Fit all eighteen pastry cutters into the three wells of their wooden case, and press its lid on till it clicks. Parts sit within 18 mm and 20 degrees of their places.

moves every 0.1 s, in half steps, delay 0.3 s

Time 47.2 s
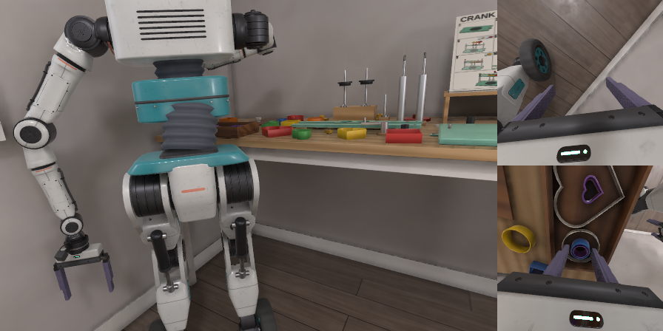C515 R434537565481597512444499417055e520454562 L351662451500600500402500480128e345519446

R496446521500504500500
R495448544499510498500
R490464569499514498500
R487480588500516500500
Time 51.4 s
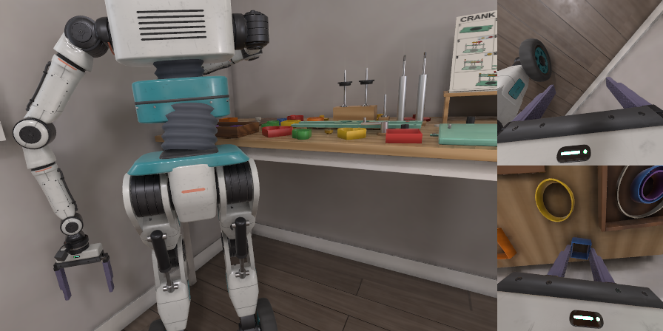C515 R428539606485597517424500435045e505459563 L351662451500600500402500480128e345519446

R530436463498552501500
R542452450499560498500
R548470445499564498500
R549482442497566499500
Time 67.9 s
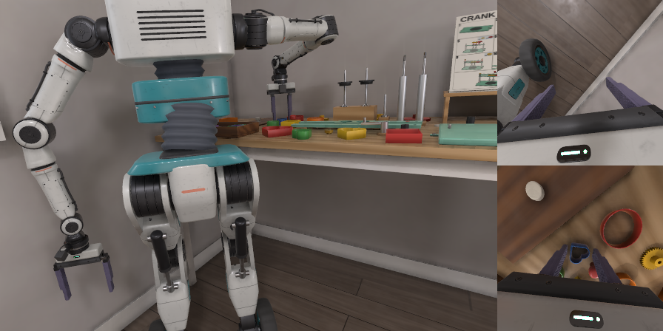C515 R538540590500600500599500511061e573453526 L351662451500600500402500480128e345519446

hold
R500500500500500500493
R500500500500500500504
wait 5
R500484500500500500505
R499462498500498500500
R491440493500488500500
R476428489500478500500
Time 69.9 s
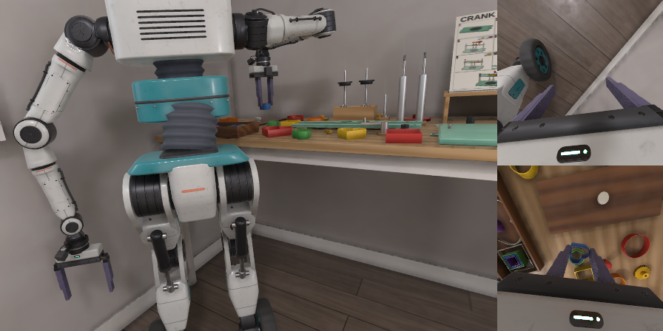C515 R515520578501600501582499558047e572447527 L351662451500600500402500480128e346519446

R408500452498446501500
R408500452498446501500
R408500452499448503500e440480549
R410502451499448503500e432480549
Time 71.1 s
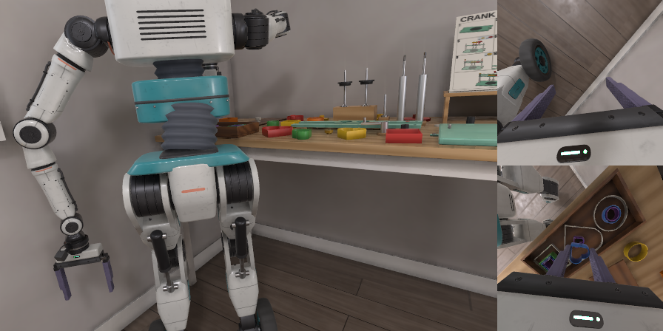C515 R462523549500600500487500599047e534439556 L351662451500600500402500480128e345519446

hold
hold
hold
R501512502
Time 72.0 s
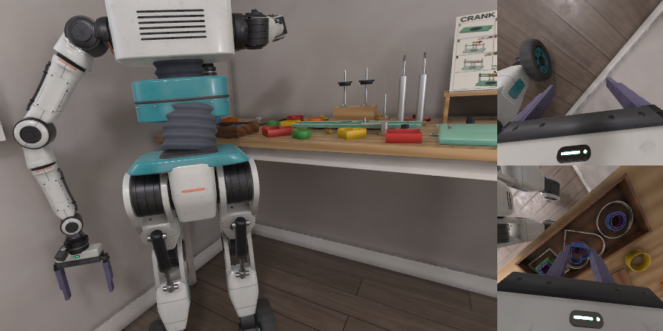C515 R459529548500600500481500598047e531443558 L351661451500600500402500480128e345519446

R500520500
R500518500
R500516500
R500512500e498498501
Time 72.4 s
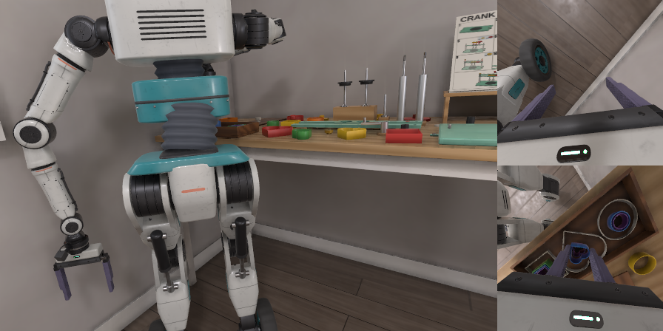C515 R459533548501600500481500598047e530445559 L351661451500600500402500480128e345519446

R500506500
hold
R500500500
hold
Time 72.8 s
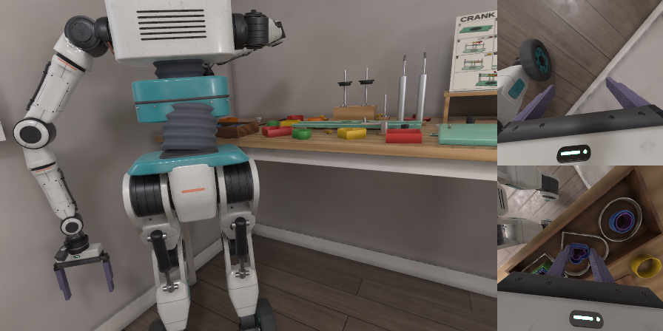C515 R459537548501600500481500598047e529446559 L351662451500600500402500480128e345519446

R500500500500500500510
R500500500500500500508
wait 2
R500498500
R500482500
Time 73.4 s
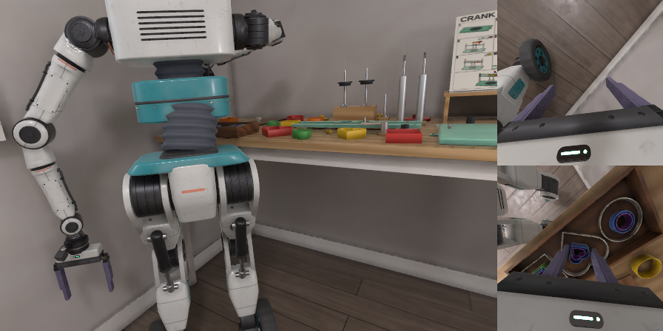C515 R459537548500600500481500598057e529446559 L351662451500600500402500480128e345519446

R504462500500502500528
R523448503499508498500
R548442506500514496500
R575456507500520496500
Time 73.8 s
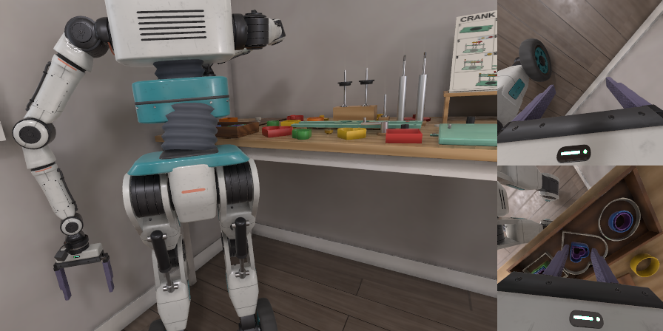C515 R459535548500600500482500598055e529445559 L351662451500600500402500480128e345519446

R597478509501524493500
R609492510501528491500e587500448
R609498510498528490500e584504443
R609500510498526490500e580514438
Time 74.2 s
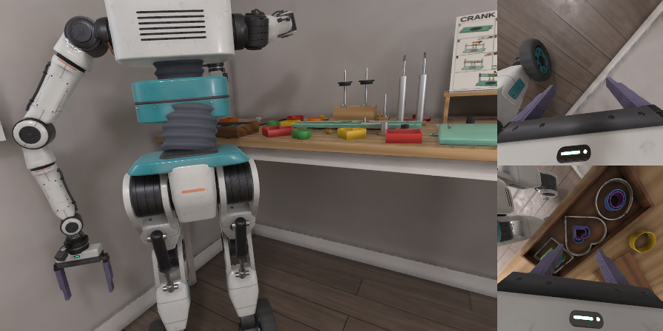C515 R471524549503600500494500600083e540440553 L351662451500600500402500480128e345519446

R609502510498526490500e576520433
R609500510498528490500e570524429
R611500510498528490500e562526426
R611500512500526489500
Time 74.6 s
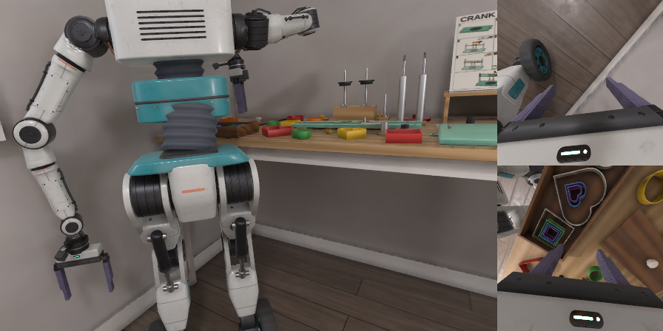C515 R495524552509600498514500599083e560442540 L351662451500600500402500480128e345519446

R609502510498526490500
R607504511496526491500
R604506510496526491500
R593512509498524490500
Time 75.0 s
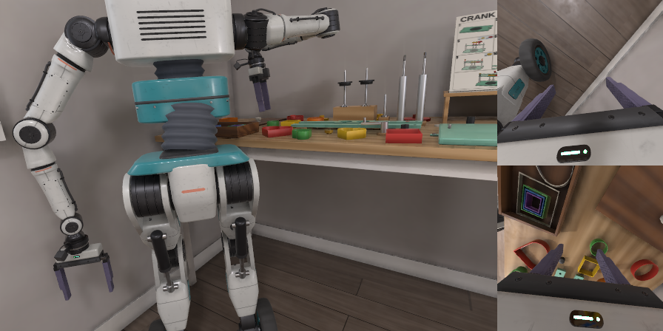C515 R519523554513599495534500594083e574448524 L351662451500600500402500480128e345519446

R574516506499518492500
R548522506498512494500
R528524504498508496500
R512516502
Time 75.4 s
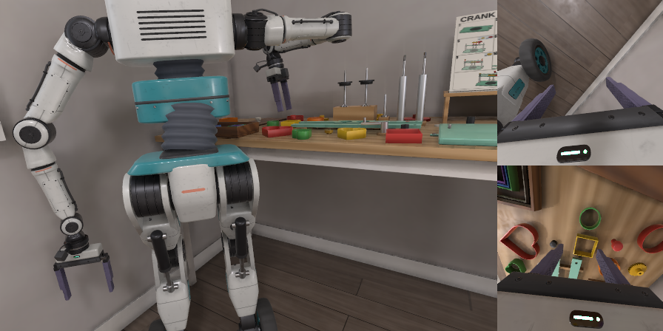C515 R540525556517598489551501586083e581455510 L351662451500600500402500480128e345519446

R503508501
hold
hold
hold
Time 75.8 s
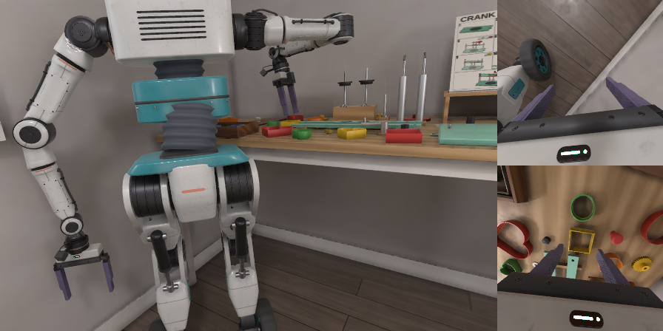C515 R545529556518598488555501583083e582457508 L351662451500600500402500480128e345519446

R500510500499500498500
R498520501
R498526501
R500528500
R500528500
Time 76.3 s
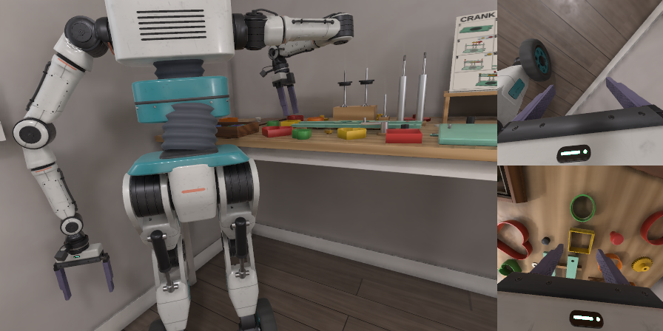C515 R545530556519597487555500583083e581456508 L351662451500600500402500480128e345519446

R500524500
R500518500
R500512500
hold
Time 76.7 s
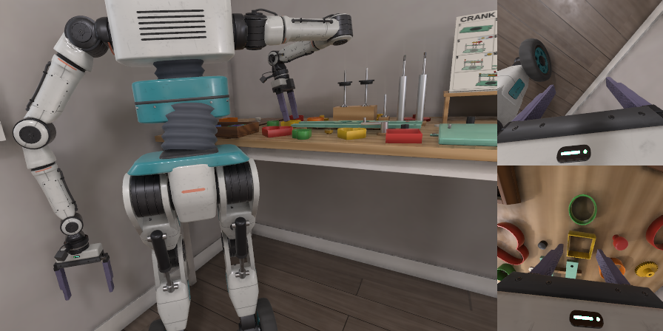C515 R545536556519597487555500583083e581456510 L351661451500600500402500480128e345519446

hold
R500500500502500499477
hold
R500502500
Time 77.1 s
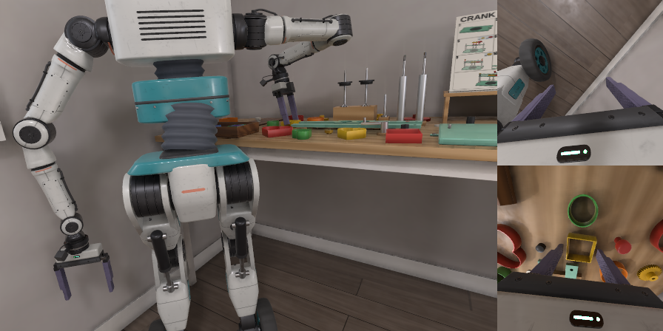C515 R545539556519597487555500583083e581457510 L351662451500600500402500480128e345519446

hold
hold
hold
R500502500498500501494
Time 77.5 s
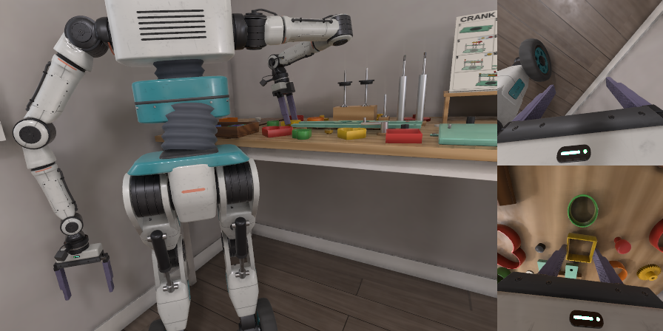C515 R545539556519597488555499583066e581457510 L351662451500600500402500480128e345519446

hold
R500502500500500500500
hold
hold
R500484500500500500505
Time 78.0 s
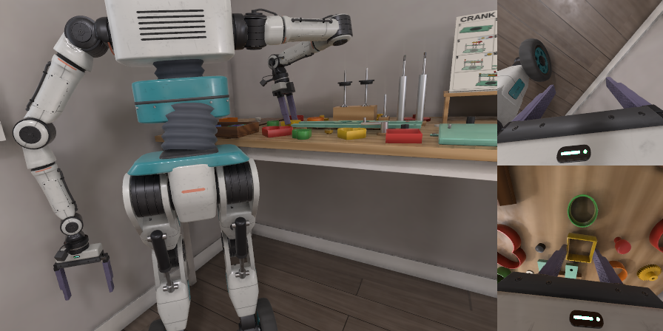C515 R545539556519597488555500583065e581457510 L351662451500600500402500480128e345519446

R497464499
R490442496
R478430490
R455434480
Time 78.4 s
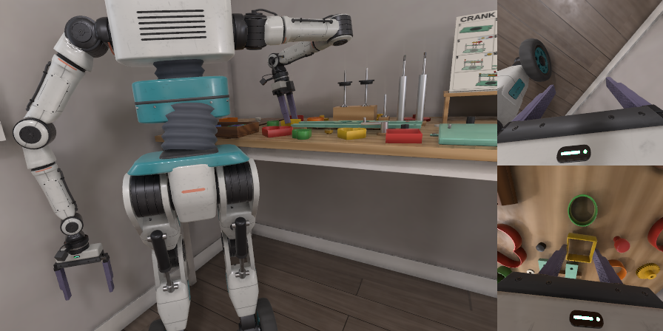C515 R545537556519597488555499583065e581457510 L351662451500600500402500480128e345519446

R431446471e485474532
R417466463e479466548
R411482459
R408492457496500502500
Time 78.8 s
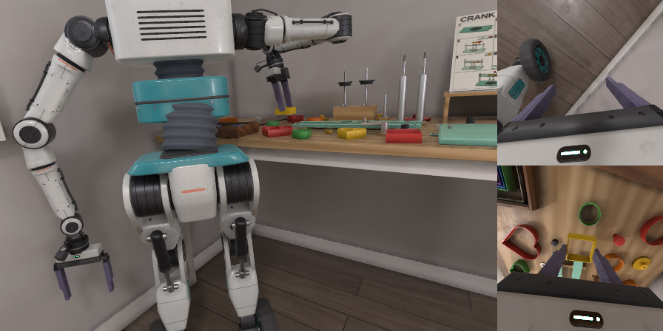C515 R537523553519597489555499583065e581455510 L351661451500600500402500480128e345519446

R406498457
R406502457
R406502457e436462575
R407504459e427462574
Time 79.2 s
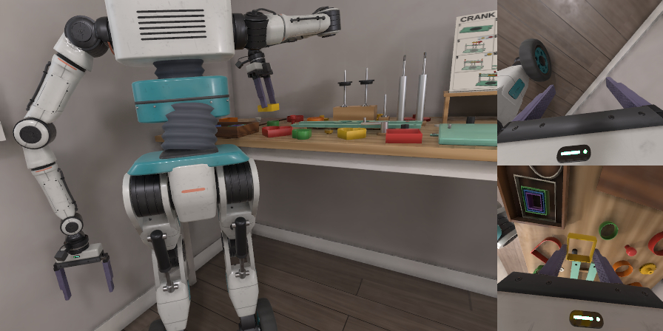C515 R518519544520597488555499584065e575448522 L351661451500600500402500480128e345519446

R412508461e421474570
R423516467e425484560
R438522472
R460524482
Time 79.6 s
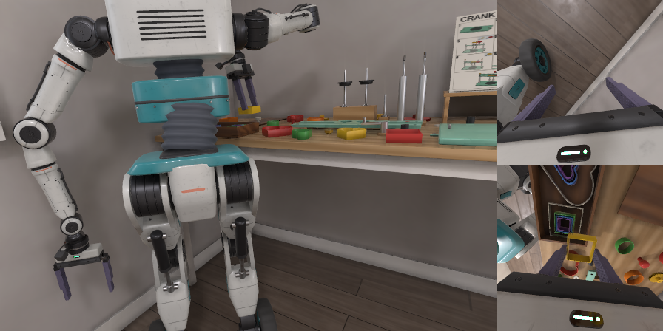C515 R498520535520597488555499584065e560440539 L351661451500600500402500480128e345519446

R477524492
R490518498
R497510499
R500502500501500502500
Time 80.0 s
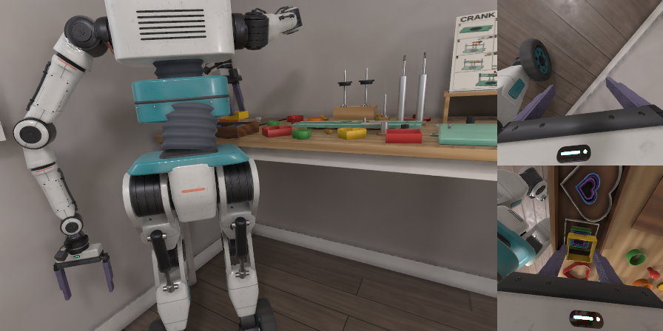C515 R487523530520597487555499584065e545438550 L351662451500600500402500480128e345519446

R500500500
hold
hold
R500514500500502500500
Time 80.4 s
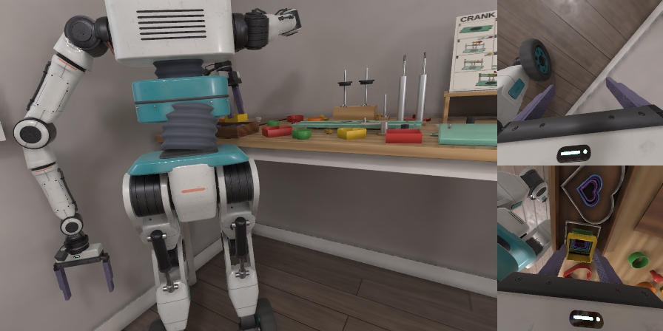C515 R486526530519597487555500583065e544439551 L351662451500600500402500480128e345519446

R500526500
R500526500501502497500
R498518501
R500516500500500500500
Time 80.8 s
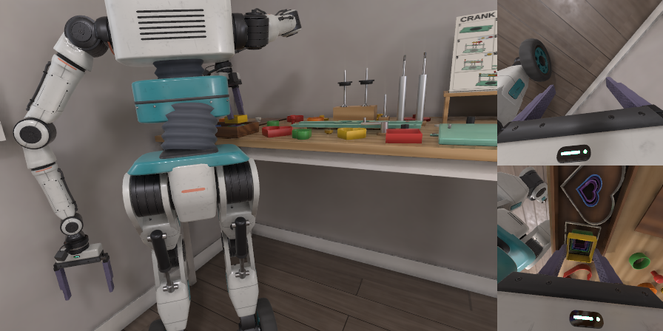C515 R486528530519597487556500583065e544440551 L351662451500600500402500480128e345519446

R500520500
R500520500
R500520500
R500516500
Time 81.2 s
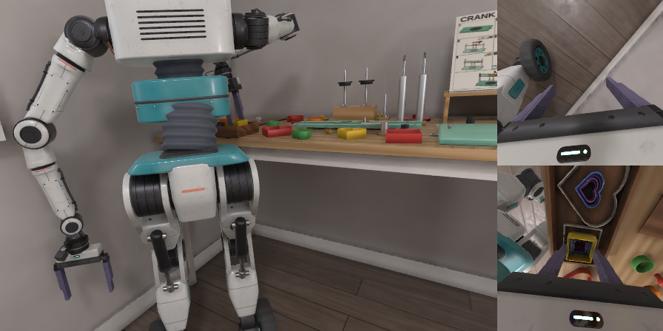C515 R486532530520597487556499583065e542443553 L351662451500600500402500480128e345519446

R500512500
R500506500
hold
hold
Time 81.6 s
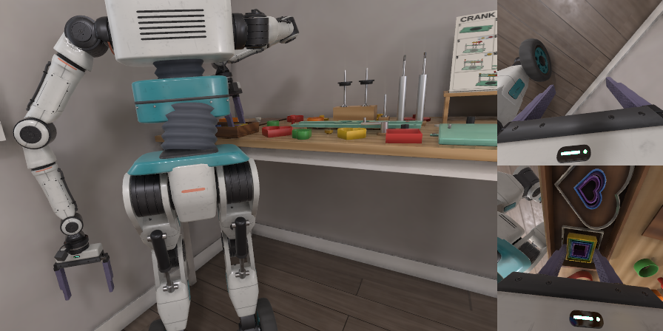C515 R486536530520597487556499583065e542445554 L351662451500600500402500480128e345519446

R500500500500500500510
R500500500500500500508
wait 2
R500492500
R500476500e502478495
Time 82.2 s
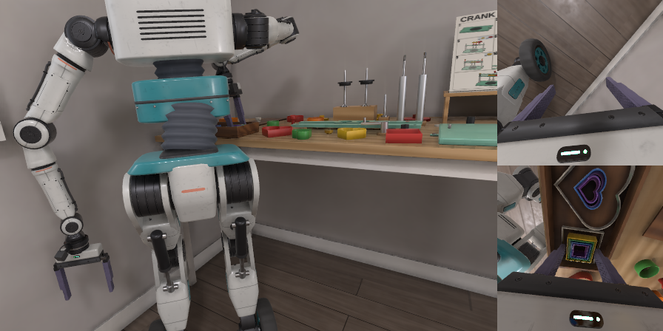C515 R486537530519597488556499583075e542446554 L351662451500600500402500480128e345519446

R507458506501502502500
R516444517502506504500
R536448533504512505500
R554466551505516507500
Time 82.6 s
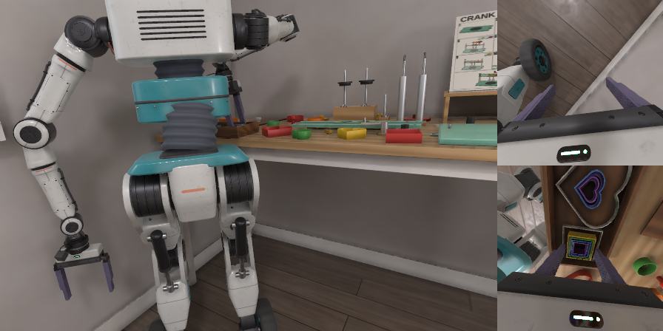C515 R486533530519597488556499583073e542444553 L351662451500600500402500480128e345519446

R566484563506518508500
R572496567508518508500
R572500567509518507500
R573500569509520507500
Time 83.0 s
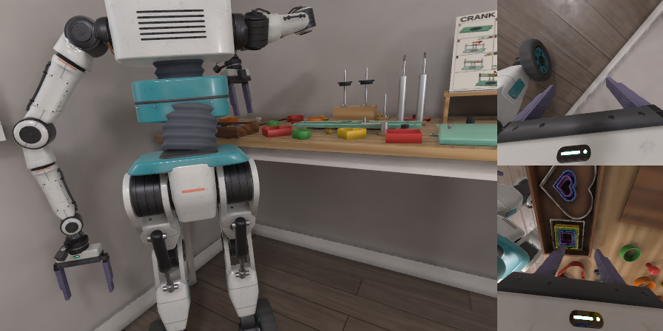C515 R495524539513599489564500577073e557441543 L351662451500600500402500480128e345519446

R570504568509520507500
R569508566509518505500
R562512559508516503500
R549516549508514503500
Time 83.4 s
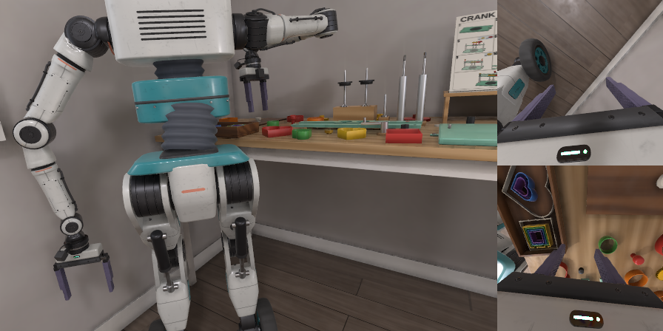C515 R511524554505600494575501566073e573448526 L351662451500600500402500480128e345519446

R535522535508510503500
R521524519
R511520511502502499500
R503512503502502499500
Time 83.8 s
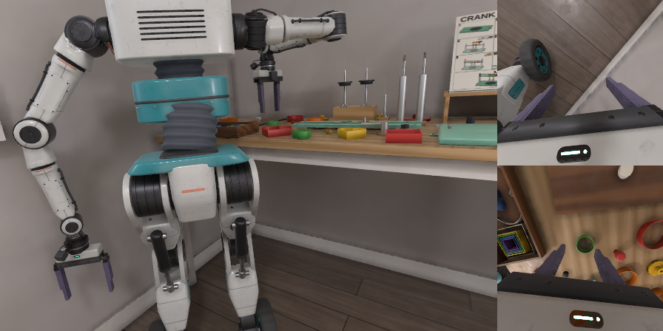C515 R523527565500600499582501557073e578452517 L351662451500600500402500480128e345519446

R498506501
hold
hold
hold
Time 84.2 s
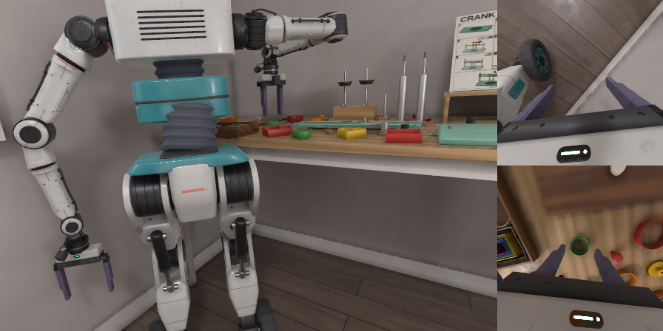C515 R525530567500600500583500556073e579454515 L351662451500600500402500480128e345519446

R500508500
R497518499
R497524499498500501500
R500528500
R501528502e496498506
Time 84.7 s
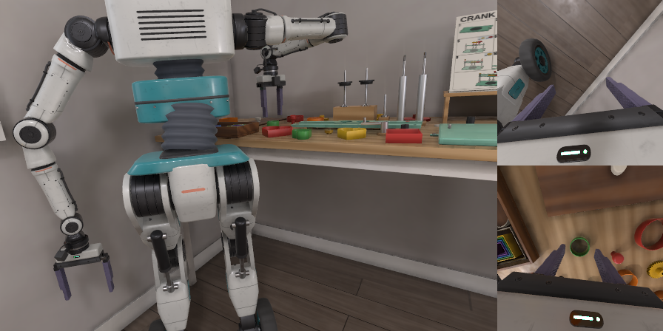C515 R525532567500600500583500556073e579454516 L351662451500600500402500480128e345519446

R500526500e496494506
R500518500
R500512500
R500506500
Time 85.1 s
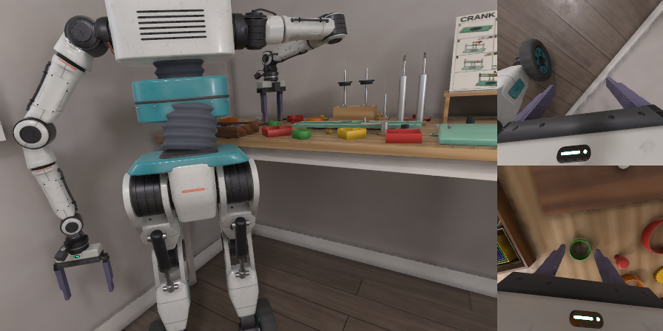C515 R525538567500600499583501556073e578454517 L351661451500600500402500480128e345519446

hold
R500500500500500500477
hold
hold
